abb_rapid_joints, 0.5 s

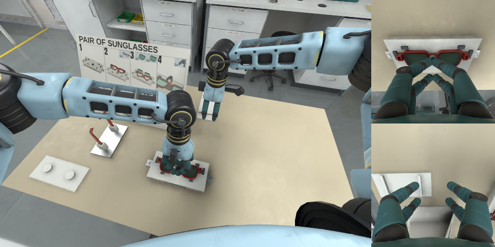R joints 108 37 -119 96 -77 71 76, 496 -170 75, 0 0 -100, -92 40 0, 52, tips 19 -34 131, 19 34 131, -19 34 131, -19 -34 131. L joints 96 10 -106 107 -76 78 -23, 304 -17 57, -21 8 -97, -42 -91 1, 0, tips 18 5 131, 19 -8 132, -19 -7 131, -19 6 131. Torso joints 725. Base. Camera 126 -13 535, 57 -9 -81, -16 -99 0
T_ROB_R: MoveAbsJ [107.6,37.3,-119.1,95.8,-77.3,71.0,76.2], vmax, fine, tool0;
T_ROB_R: g_MoveTo 51.8;
T_ROB_R: Set_thumb [18.6,-33.9,130.8];
T_ROB_R: Set_index [18.6,34.1,130.8];
T_ROB_R: Set_middle [-18.6,33.8,130.8];
T_ROB_R: Set_ring [-18.6,-33.8,130.8];
T_ROB_L: MoveAbsJ [96.3,10.4,-106.1,106.5,-75.7,78.1,-23.0], vmax, fine, tool0;
T_ROB_L: g_MoveTo 0.0;
T_ROB_L: Set_thumb [18.3,4.5,131.2];
T_ROB_L: Set_index [18.6,-7.9,131.5];
T_ROB_L: Set_middle [-18.6,-6.7,131.0];
T_ROB_L: Set_ring [-18.6,6.2,131.2];
Set_torso [725.1];
Set_base [0.0,0.0,0.0];

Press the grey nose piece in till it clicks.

T_ROB_R: MoveAbsJ [107.3,36.9,-119.0,94.8,-77.1,71.1,75.6], vmax, fine, tool0;
T_ROB_R: g_MoveTo 52.3;
T_ROB_R: Set_thumb [18.6,-34.1,130.8];
T_ROB_R: Set_index [18.6,33.6,130.9];
T_ROB_R: Set_middle [-18.6,33.4,130.8];
T_ROB_R: Set_ring [-18.6,-33.4,130.9];
T_ROB_L: MoveAbsJ [94.7,9.8,-107.6,105.1,-77.2,76.8,-23.7], vmax, fine, tool0;
T_ROB_L: Set_thumb [18.3,-2.5,128.2];
T_ROB_L: Set_index [18.6,2.2,127.5];
T_ROB_L: Set_middle [-18.6,1.4,127.0];
T_ROB_L: Set_ring [-18.6,-2.8,127.2];
Set_base [0.1,-0.2,0.0];
